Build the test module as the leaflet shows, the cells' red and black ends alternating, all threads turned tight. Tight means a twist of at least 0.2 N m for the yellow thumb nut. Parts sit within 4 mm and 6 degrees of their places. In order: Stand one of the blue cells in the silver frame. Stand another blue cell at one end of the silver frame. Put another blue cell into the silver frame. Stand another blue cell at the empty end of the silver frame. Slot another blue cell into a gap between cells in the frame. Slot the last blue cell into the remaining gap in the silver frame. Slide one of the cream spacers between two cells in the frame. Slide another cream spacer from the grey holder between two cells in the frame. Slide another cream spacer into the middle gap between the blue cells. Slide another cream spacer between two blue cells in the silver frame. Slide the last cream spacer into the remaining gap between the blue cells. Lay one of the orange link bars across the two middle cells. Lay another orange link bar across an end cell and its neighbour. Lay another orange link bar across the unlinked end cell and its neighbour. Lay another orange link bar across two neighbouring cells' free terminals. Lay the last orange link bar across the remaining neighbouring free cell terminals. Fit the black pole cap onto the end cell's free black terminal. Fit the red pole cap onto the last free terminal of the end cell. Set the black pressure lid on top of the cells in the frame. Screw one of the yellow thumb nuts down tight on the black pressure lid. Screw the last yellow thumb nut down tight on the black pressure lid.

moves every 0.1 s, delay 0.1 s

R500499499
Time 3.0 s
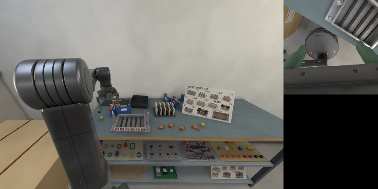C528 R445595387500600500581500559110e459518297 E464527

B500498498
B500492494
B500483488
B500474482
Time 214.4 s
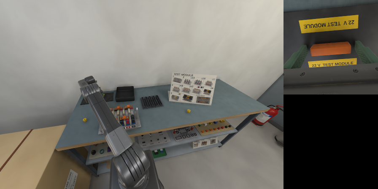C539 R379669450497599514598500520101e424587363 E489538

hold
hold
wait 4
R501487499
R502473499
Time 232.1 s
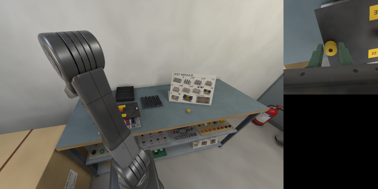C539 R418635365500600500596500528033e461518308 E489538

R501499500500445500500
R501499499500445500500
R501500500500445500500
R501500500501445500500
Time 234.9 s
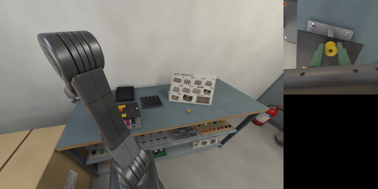C539 R418635365500600500468500595026e461518308 E489538

R502500499500555501500
R502500499500555501500
R502500499500555500500
R502500499500555500500
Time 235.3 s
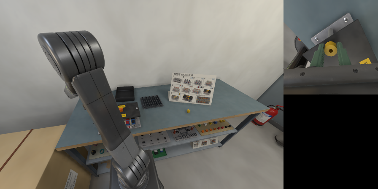C539 R418635365500600500548500588026e461518308 E489538

R502500499500555501500
R502500499500556501500
R501500498500555500500
R501500498500555500500
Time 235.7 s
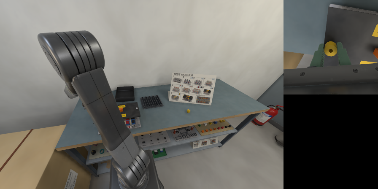C539 R418635365500600500597500523026e461518308 E489538

R501500498500555501500
R501500498500555501500
R501500498500555501500
R501500499500555501500
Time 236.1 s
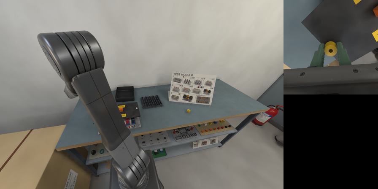C539 R418635365501600500583500444026e461518308 E489538

R501500499500555501500
R501500499500555501500
R501500499500555501510
R500500499500555501506
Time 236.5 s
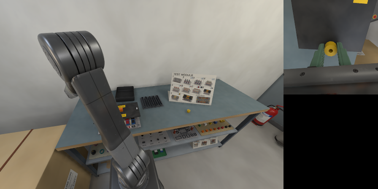C539 R418635365501600500515500401026e461518308 E489538

R500500499500551501500
R500500499500532501500
R501500499501512501500
hold
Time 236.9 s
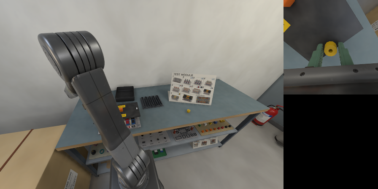C539 R418636365500600500457500410032e461518308 E489538

hold
hold
hold
R500500500500477500500
R500500500500454500500
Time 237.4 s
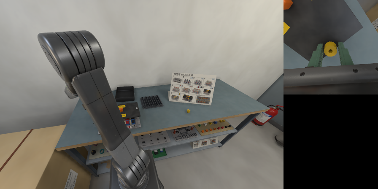C539 R418636365500600501460500408032e461518308 E489538

R501499499500445499500
R502499499500445499500
R501499500500445500500
R501500500500445500500
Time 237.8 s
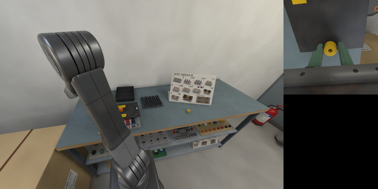C539 R418635365500600500539500408032e461518308 E489538

R501500499500445500500
R501499499500445500500
R501499500500445500500
R501500500500445500500
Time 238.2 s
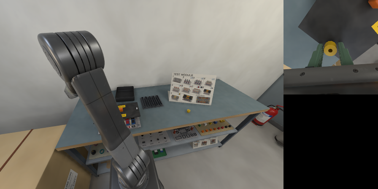C539 R418635365500600500594500467032e461518308 E489538

R501500499500445500500
R501499499500445500500
R501499500500445500500
R501499500500445500500
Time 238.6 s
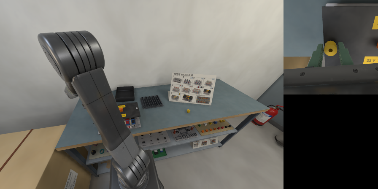C539 R418635365500600500588500547032e461518308 E489538

R501500499501445500500
R501500499501445500500
R501499499500445500500
R501499500500445500500
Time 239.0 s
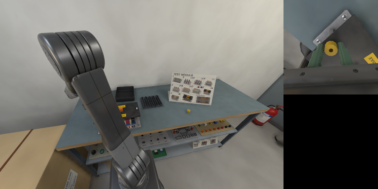C539 R418636365500600500525500597032e461518308 E489538

R501500500500445500500
R501500500501445500500
R501499500501445500500
R501499499500445500500
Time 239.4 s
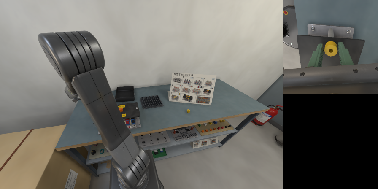C539 R418636365500600500445500584032e461518308 E489538

R501499499500445500500
R501500500501445500500
R501500500501445500500
R501499499500445500486
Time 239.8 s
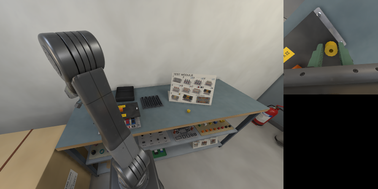C539 R418636365500600500401500516032e461518308 E489538

R500499499500445500500
R501499500500449500500
R501500500500468500500
R501500499500493500500
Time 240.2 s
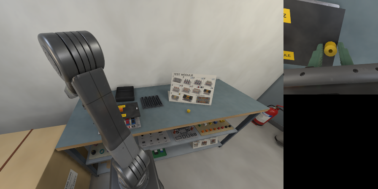C539 R418635365500600500418500443029e461518308 E489538

R501500499500521500500
R501500499500543500500
R501500499500553500491
R501500499500555500500
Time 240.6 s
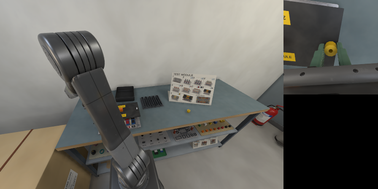C539 R418635365500600500402500479026e461518308 E489538

R501500499500555500500
R501500499500555500500
R501500499500555500500
R501500499500555500500
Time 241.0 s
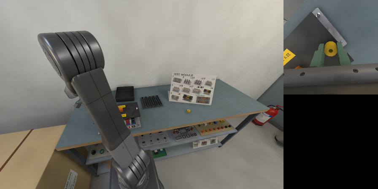C539 R418636365500600500419500558026e461518308 E489538

R501500499500555500500
R501500499500555501500
R501500499500555501500
R502500499500555500500
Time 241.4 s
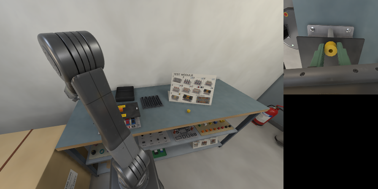C539 R418636365500600500488500599026e461518308 E489538

R502500499500555500500
R502500499500555501500
R501500499500555501500
R501500499500555500500
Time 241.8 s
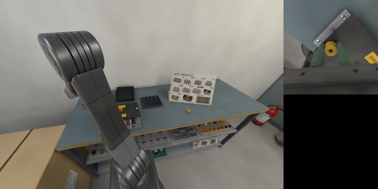C539 R418636365500600500565500576026e461518308 E489538

R501500499500555500500
R501500499500555501500
R501500499500555501500
R501500499500555501500
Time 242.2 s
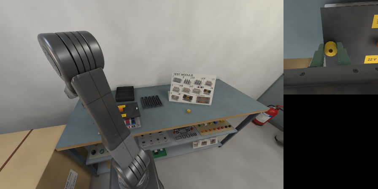C539 R418636365500600500600500504026e461518308 E489538

R501500499500555501500
R501500499500555501500
R501500499500555501500
R501500499500555501500
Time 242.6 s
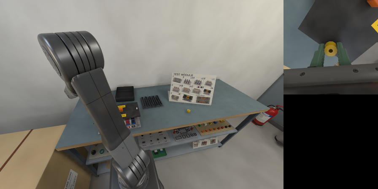C539 R418636365501600500570500429026e461518308 E489538

R501500499500555501500
R501500499500555501510
R501500499500555501506
R501500499500552501500
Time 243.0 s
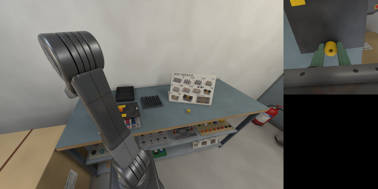C539 R418636365500600500495500400026e461518308 E489538

R501500499500533500500
hold
hold
hold
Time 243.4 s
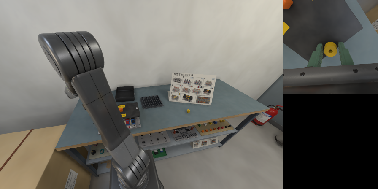C539 R418636365501600500457500410032e461518308 E489538

hold
hold
R501499500501477501500
R501499500501454501500
R501499499500446500500
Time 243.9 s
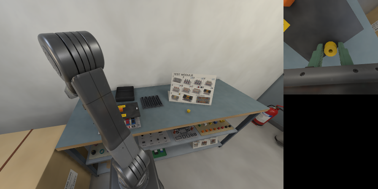C539 R418636365500600500480500402032e461518308 E489538

R500500499500446499500
R500500500500445500500
R501499500500445500500
R502499499500445500500
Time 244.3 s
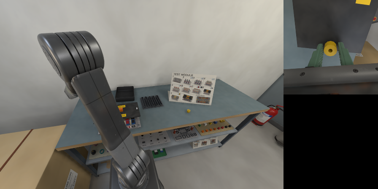C539 R418636365500600500558500419032e461518308 E489538

R501499499500445500500
R501500500500445500500
R501500500500445500500
R501499499500445500500
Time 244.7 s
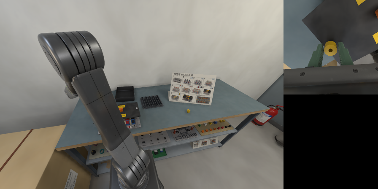C539 R418636365500600500599500488032e461518308 E489538

R501499499501445500500
R501499500501445500500
R501499500500446500500
R501499500500446500500
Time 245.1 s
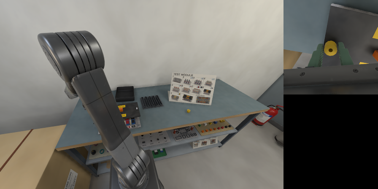C539 R418636365500600500576500565032e461518308 E489538

R501500499500445500500
R501500499500445500500
R501499499501445500500
R501499500501445500500
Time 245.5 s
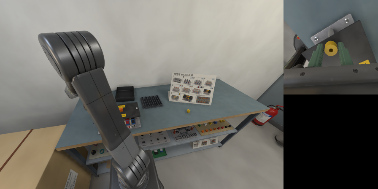C539 R418636365500600500505500600032e461518308 E489538

R501499500500445499500
R501500500500445499500
R501500499500445500500
R501499499500445501500
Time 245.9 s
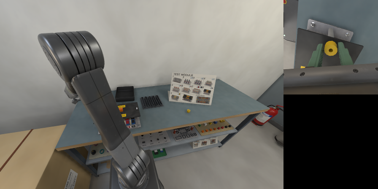C539 R418636365500600500429500571032e461518308 E489538

R501499499500445500500
R501499500501446500500
R500499500501446500486
R501499499500445500500
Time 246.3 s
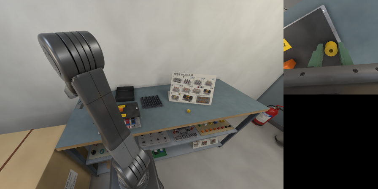C539 R418636365500600500400500496032e461518308 E489538

R501500499500449500500
R501500500500468500500
R501499500500492500500
R501499500500521500500
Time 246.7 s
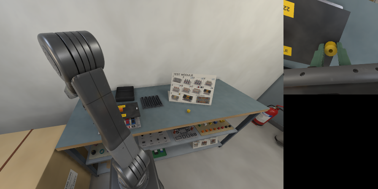C539 R418636365500600500419500442026e461518308 E489538

R501499500500544500500
R501499500500553501492
R501499500500555501500
R501499500500555501500
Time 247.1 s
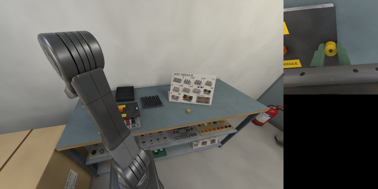C539 R418636365500600500400500501026e461518308 E489538

R501499500500555501500
R501499500500555501500
R501499500500555501500
R501499499500555501500
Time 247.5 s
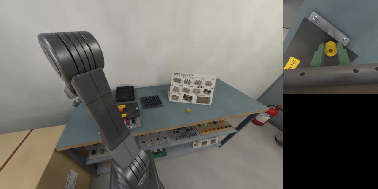C539 R418636365501600500433500574026e461518308 E489538

R502499499500555501500
R502499499500555501500
R502499499500555501500
R502499499500555501500
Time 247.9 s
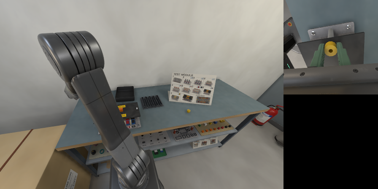C539 R418636365500600500509500600026e461518308 E489538

R502499499500555500500
R502499499500555500500
R502499499500555500500
R502499499500555500500
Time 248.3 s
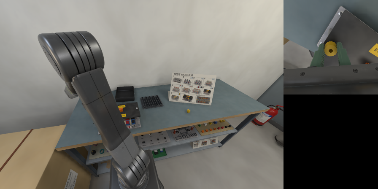C539 R418636365500600500580500560025e461518308 E489538

R502499498500555500500
R501499498500555500500
R501499498500555500500
R501500498500555500500
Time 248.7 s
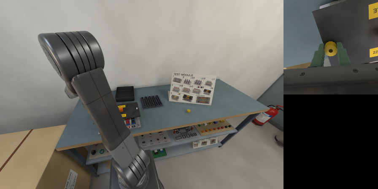C539 R418636365500600500598500482025e461518308 E489538

R501500498500555500500
R501500498500555500500
R501500499500555500500
R501500499500555500500
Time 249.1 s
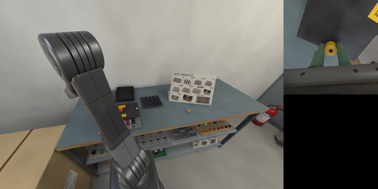C539 R418636365500600500553500415025e461518308 E489538

R501500499500555500510
R500500499500555500507
R500500499500551500500
R500500499500532500500
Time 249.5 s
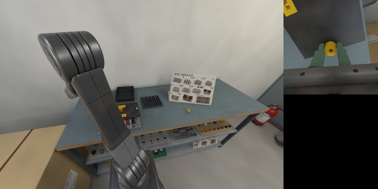C539 R418636365500600500475500403025e461518308 E489538

hold
R501499499500502500500
hold
hold
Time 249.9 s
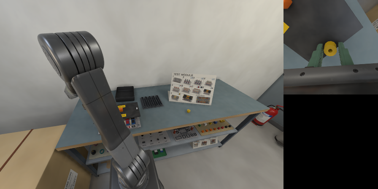C539 R418636365500600500456500410032e461518308 E489538

hold
R501500500500477501500
R501500500500454500500
R501499500500445500500
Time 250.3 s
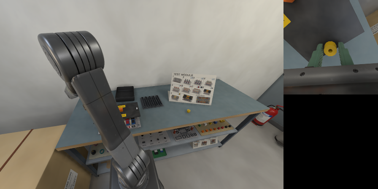C539 R418636365500600500489500401032e461518308 E489538

R501499500500445500500
R501499499500445500500
R501499499500445500500
R501500499500445500500
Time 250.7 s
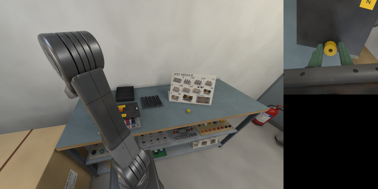C539 R418636365500600500566500425033e461518308 E489538

R501500500500445500500
R501499500500445500500
R501499500500445500500
R501499499500445500500
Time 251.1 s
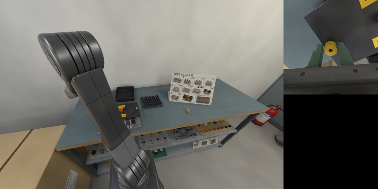C539 R418636365500600500600500498033e461518308 E489538

R501500499500445500500
R501500499500445500500
R501500500500445500500
R501499500500445500500
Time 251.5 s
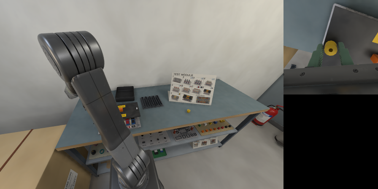C539 R418636365500600500569500572033e461518308 E489538

R501499500500445500500
R501499499500445500500
R501500499501445500500
R501500500501445500500
